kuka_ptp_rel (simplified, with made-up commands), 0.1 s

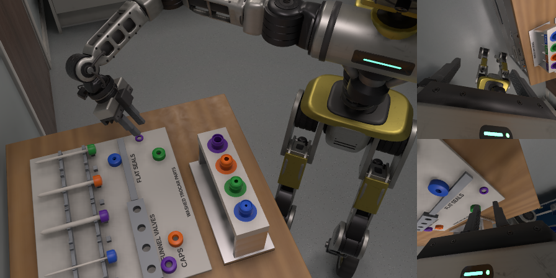R joints 90 100 -105 83 -61 90 -121, 258 -517 61, -9 50 -86, -98 -18 0, 29. L joints 151 40 -109 108 140 -99 64, 307 149 382, 0 0 -100, 0 -100 0, 110. Torso joints 420. Base. Camera 848 -81 910, -57 -23 -79, -37 93 0

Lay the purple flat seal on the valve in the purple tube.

R: PTP_REL {A1 -0.72, A2 -0.52, A3 -0.98, A4 -0.52, A5 0.51, A6 -1.40, A7 -0.84}
